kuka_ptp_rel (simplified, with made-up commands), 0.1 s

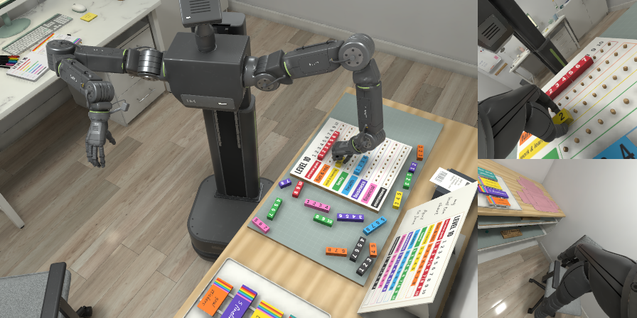R joints 144 76 -130 137 76 -72 63, 420 -259 1083, 0 0 -100, 100 0 0, 81, tips 13 -10 103, 18 89 104, 3 90 105, -11 90 102, -24 88 86. L joints -8 120 -64 106 -20 55 14, 145 488 866, 0 0 -100, 37 93 0, 8, tips 12 -25 104, 13 -54 105, 6 -36 57, -8 -31 52, -18 -33 46. Torso joints 720. Base. Camera 1250 436 2099, -64 -19 -75, -21 97 -8

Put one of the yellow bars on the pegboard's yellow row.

L: GRIP(11.0)
L: SET_thumb({thumb_x -0.1, thumb_y 1.5, thumb_z 0.1})
